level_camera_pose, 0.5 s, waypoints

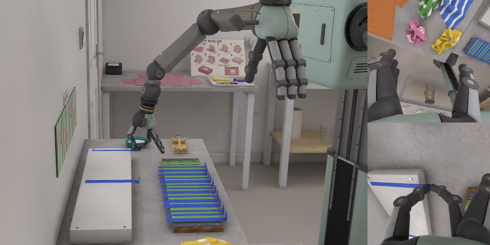R -166 659 1947, -22 98 -2, 97 22 10, 0, tips 0 -8 145, 23 102 130, 0 9 147, -23 101 131. L 171 192 973, 0 100 0, -40 0 92, 126, tips 0 76 145, 23 -74 147, 0 -74 147, -23 -74 147. Base. Camera 720, 1 27 96, 100 -3 0
R459665737478598498597522510000t500500500i500500500m500500500r500500500 L543548493500600500460500592126t500500500i500500500m500500500r500500500 B500500500

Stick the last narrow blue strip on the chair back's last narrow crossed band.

R457661737t500510495i500488509m500479490r500490508
